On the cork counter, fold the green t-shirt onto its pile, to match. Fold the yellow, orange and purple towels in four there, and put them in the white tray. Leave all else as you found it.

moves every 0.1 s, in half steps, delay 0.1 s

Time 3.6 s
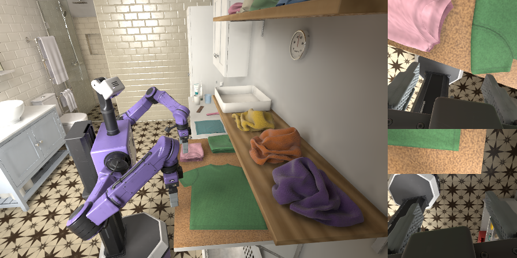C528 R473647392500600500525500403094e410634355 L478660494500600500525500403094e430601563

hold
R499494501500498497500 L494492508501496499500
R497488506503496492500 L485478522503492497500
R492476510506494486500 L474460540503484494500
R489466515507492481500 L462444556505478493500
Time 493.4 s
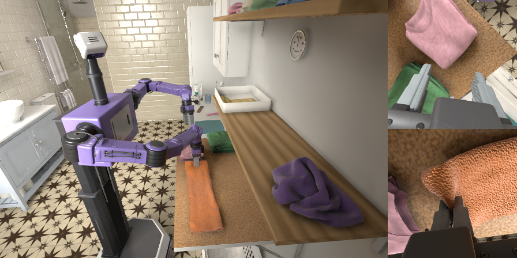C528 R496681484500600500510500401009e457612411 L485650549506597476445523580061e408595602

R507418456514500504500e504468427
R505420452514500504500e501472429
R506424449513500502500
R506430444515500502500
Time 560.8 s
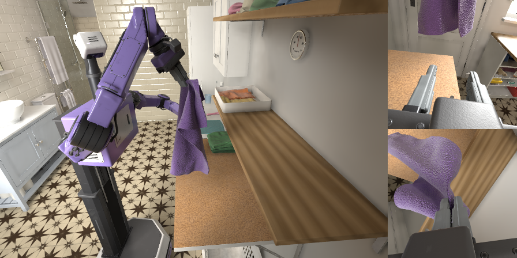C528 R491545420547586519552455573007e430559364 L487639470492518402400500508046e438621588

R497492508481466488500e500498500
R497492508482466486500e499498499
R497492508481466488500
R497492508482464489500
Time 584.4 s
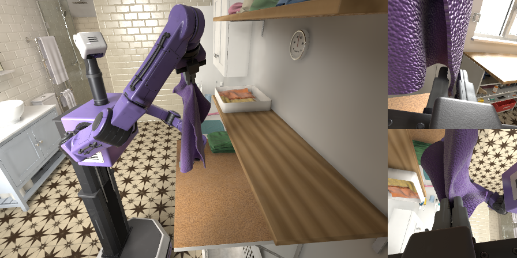C528 R494543421499580561407522470007e440562375 L482638426466496406406500534009e458637549

L500500500500500500497
hold
L499500501500500500497
hold
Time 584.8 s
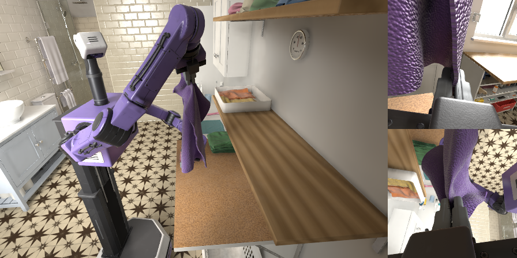C528 R494543421499580561407522470007e440562375 L482638426466496406406500534007e458637549

hold
L500500500
hold
hold
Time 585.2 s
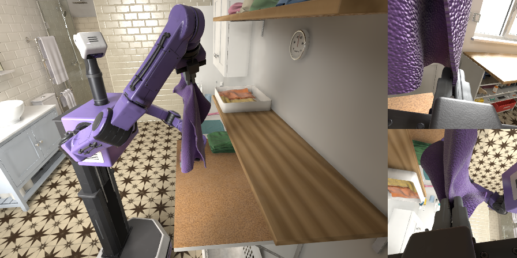C528 R494543421499580561407522470007e440562375 L482638426466496406406499534007e458637550

hold
hold
hold
hold
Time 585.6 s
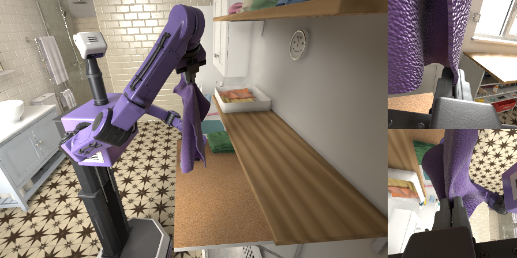C528 R494543421499580561407522470007e440562375 L482638426466496406406500534007e458637550

hold
hold
hold
hold
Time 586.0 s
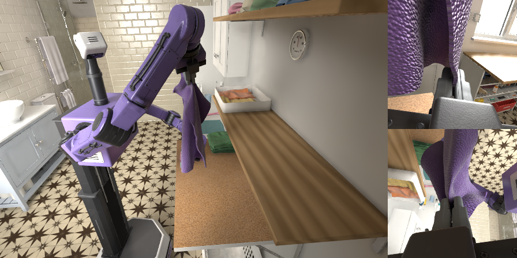C528 R494543421499580561407522470007e440562375 L482638426466496406406500534007e458637550

hold
hold
hold
hold
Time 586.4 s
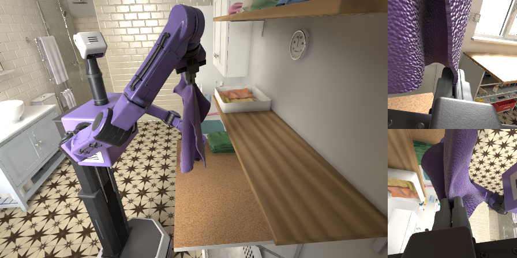C528 R494543421499580561407522470007e440562375 L482638426466496406406500534007e458637550

hold
hold
hold
hold
hold
